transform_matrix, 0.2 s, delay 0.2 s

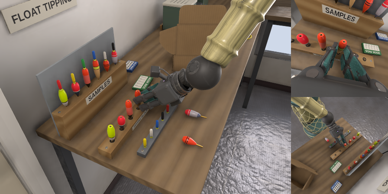R 823 -208 867, 75 -9 -65, -13 -99 -1, 19. Camera 603 321 1333, 29 -73 -62, -94 -35 -3
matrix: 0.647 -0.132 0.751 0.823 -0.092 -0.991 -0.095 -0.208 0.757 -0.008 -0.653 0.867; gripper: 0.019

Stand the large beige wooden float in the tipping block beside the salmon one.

matrix: 0.647 -0.132 0.751 0.823 -0.092 -0.991 -0.094 -0.208 0.757 -0.008 -0.654 0.867; gripper: 0.033
